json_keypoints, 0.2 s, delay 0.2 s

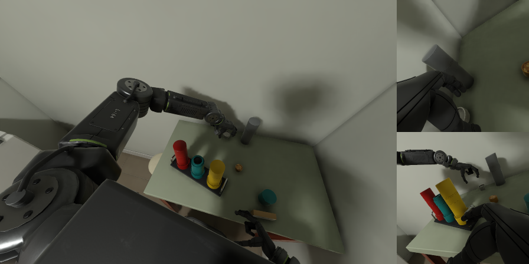R 198 -87 102, -17 92 -34, 98 18 0, 77, tips 13 -6 105, 20 84 105, 5 84 105, -8 34 55, -18 32 50. L 567 57 115, -1 0 -100, -61 80 1, 57, tips 13 -5 104, 20 -74 105, 5 -75 105, -8 -34 55, -18 -33 50. Base. Head 23 52. Camera 122 29 676, 57 24 -78, 39 -92 0
{"right": {"points": [218.2, -198.3, 143.4, 150.6, -96.0, 102.1, 245.9, -78.9, 102.1], "thumb": [13.1, -5.6, 104.6], "index": [20.0, 83.7, 105.3], "middle": [5.1, 83.9, 105.0], "ring": [-8.0, 33.5, 55.1], "little": [-17.9, 32.4, 49.8]}, "left": {"points": [568.1, 56.5, 234.6, 543.2, 87.7, 115.0, 590.0, 26.1, 114.2], "thumb": [12.6, -4.6, 104.1], "index": [19.7, -74.3, 105.2], "middle": [5.2, -74.8, 105.1], "ring": [-8.4, -33.9, 55.3], "little": [-17.6, -33.0, 49.7]}, "base": [0.0, 0.0, 0.000], "head": [0.400, 0.900]}

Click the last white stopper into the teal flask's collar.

{"right": {"points": [218.3, -198.4, 143.4, 150.6, -96.1, 102.1, 245.9, -78.9, 102.1], "thumb": [13.2, -6.1, 104.3], "index": [20.0, 83.5, 105.4], "middle": [5.1, 83.7, 105.0], "ring": [-8.1, 34.1, 54.5], "little": [-17.7, 32.4, 49.9]}, "left": {"points": [633.2, 60.5, 195.9, 600.1, 80.8, 75.9, 666.4, 40.3, 75.9], "thumb": [12.7, -4.3, 104.1], "middle": [5.3, -74.5, 105.1], "little": [-17.8, -33.1, 49.6]}, "base": [0.0, -0.2, 0.000]}
